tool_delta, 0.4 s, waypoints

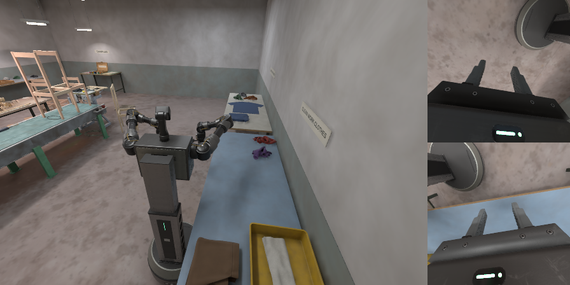R -96 958 1415, 0 100 -1, 10 1 100, 56. L -471 958 1471, 0 100 0, -9 0 -100, 56. Base. Camera 1180, 1 50 86, 100 -2 0

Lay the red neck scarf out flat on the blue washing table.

R500499500 L500500500 B605500500
